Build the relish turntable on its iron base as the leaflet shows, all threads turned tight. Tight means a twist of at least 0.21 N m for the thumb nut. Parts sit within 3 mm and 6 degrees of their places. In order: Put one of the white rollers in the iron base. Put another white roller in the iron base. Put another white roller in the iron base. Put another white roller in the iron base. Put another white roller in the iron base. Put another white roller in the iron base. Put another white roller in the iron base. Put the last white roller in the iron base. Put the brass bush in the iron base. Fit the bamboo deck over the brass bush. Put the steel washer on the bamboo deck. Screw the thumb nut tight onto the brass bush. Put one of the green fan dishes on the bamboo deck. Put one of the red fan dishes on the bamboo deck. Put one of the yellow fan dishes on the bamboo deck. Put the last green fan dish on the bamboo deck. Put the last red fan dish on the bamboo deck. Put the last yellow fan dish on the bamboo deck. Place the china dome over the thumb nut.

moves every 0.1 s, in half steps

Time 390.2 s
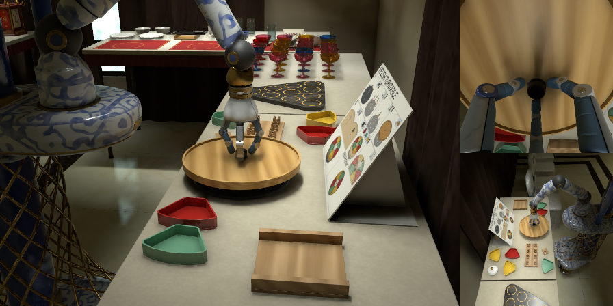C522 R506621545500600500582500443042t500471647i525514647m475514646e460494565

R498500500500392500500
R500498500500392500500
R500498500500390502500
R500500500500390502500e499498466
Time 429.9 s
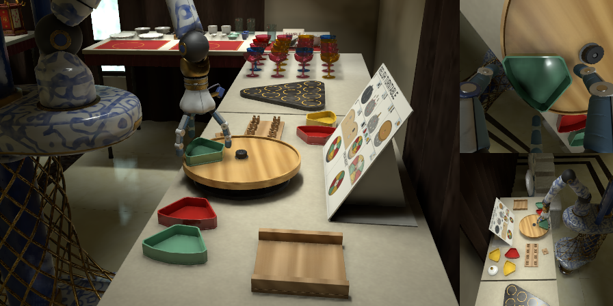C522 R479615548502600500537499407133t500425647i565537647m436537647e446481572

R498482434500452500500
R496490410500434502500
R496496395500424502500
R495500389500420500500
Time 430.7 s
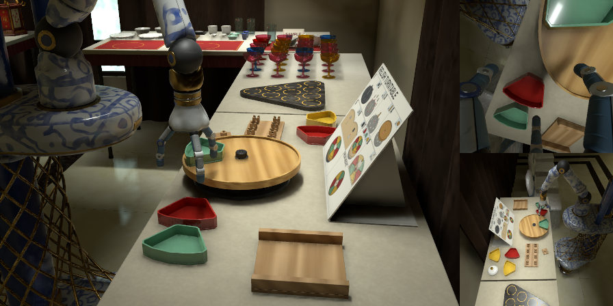C522 R477613509500600501598500481134t500425647i565537647m435537647e446482538

R495538408500432500500e510538421
R496556426500446498500e517546428
R499556458498468498500e516542447
R499546484498486498500e515532469
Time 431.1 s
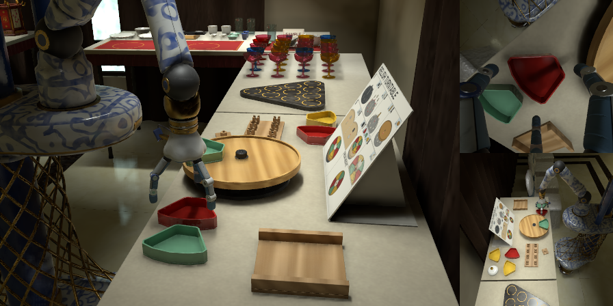C522 R475623490500600501596500528134t500425647i565537647m435537647e449491522

R499526496e510518488
Re504506497
R498500502500500500500
hold
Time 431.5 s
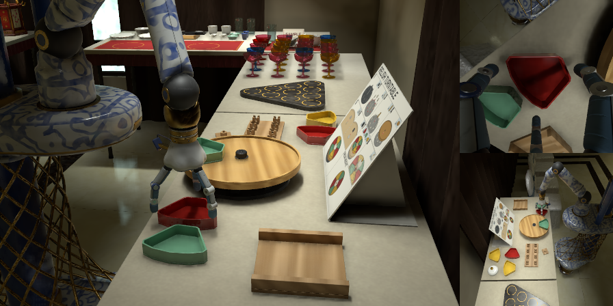C522 R475627489500600500595500530134t500425647i565537647m435537647e450493520

R500502500
R500514500
R500528502
R500536502
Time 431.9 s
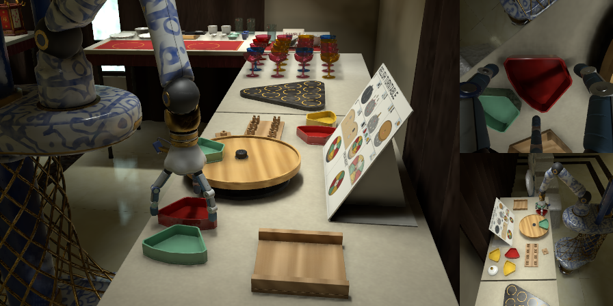C522 R475630490500600500595500530134t500425647i565537647m435537647e451495519

R500532502500498500500
R498518502
R498506500
hold
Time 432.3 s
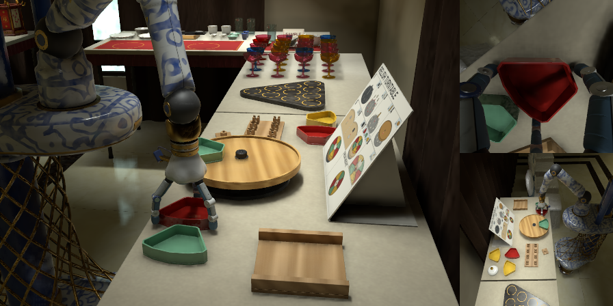C522 R475634490500600500595500531134t500425647i565537647m435537647e453499517

Rt500504500i498499500m503499500
Rt500509500i493497500m507496500
Rt500512500i490495500m510494500
Rt500509500i491495500m510494500
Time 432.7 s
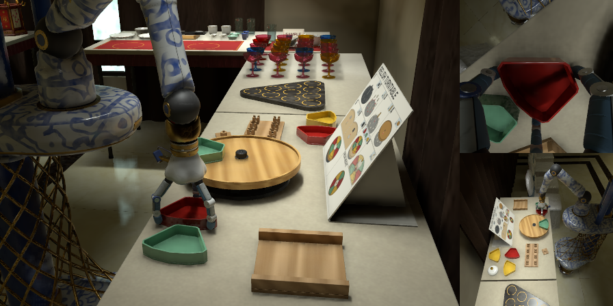C522 R475635490500600500595500531119t500434647i559534647m441533646e453499517

Rt500502500i501500500m501500500
Rt500500502i493495502m507497502
Rt500506502i485491502m514493502
Rt500510502i479488502m519490502
Rt500511501m517492501
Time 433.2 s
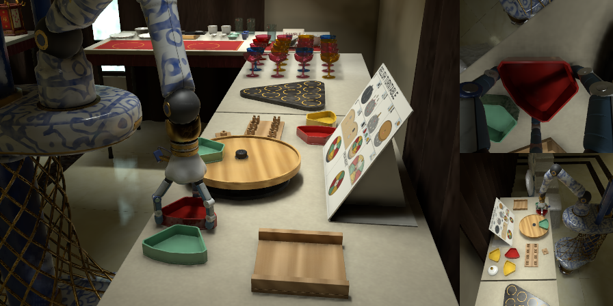C522 R475635490500600500595500531116t500434648i559533647m444531647e453498517

R500500500
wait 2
R500474500500502500500
R501446504500504500500m517494501
R504420515500514500500
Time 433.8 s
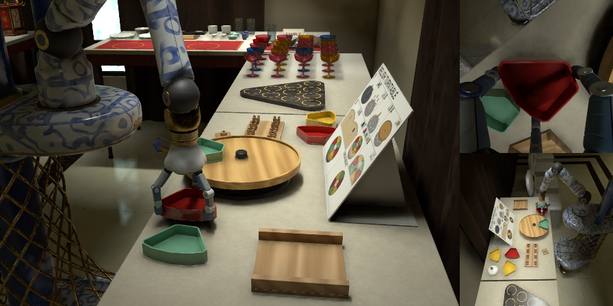C522 R475629490500600500596500530116t500434648i559533647m444531647e451494520

R509410531500528500500
R515420556500552500500
R520440578500572502500
R524466589500582502500
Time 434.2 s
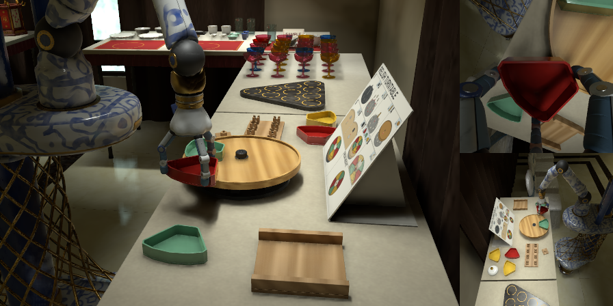C522 R479611504500600500599500486116t500434648i559533647m444531647e447483536

R525488593500586502500
R525498595500590500500
R525500595500590500500
R525500595500588500500
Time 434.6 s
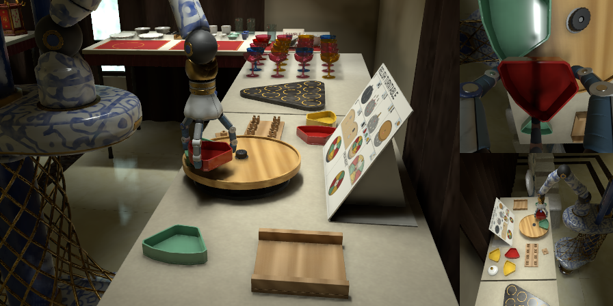C522 R485611525500600500569500427116t500434648i559533647m444531647e450482555

R525500595502588500500
R525500595502590500500t501510501i480489502m518495501e498514591
R525500595500590500500e495518594
R524500598500588500500e490518591
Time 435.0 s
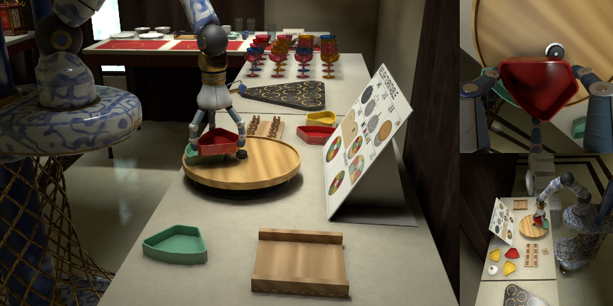C522 R490611543500600500516500401116t500434648i560533647m444532647e450485575

R525498595500588498500
R525500593500588498500
R522500588500584500500
R520500572500568500500
